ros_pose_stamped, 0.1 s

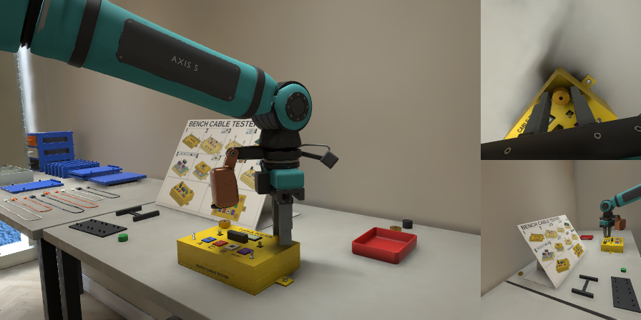R 591 -54 66, 0 1 -100, -48 -88 -1, 31. Camera 160 -493 281, 61 78 -13, 79 -62 -3
pose: {position: {x: 0.5913, y: -0.0542, z: 0.0663}, orientation: {x: -0.968, y: 0.249, z: -0.001, w: 0.004}}
gripper: {position: 0.0314}

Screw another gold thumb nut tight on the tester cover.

pose: {position: {x: 0.5917, y: -0.0547, z: 0.0662}, orientation: {x: -0.990, y: 0.139, z: 0.002, w: 0.001}}
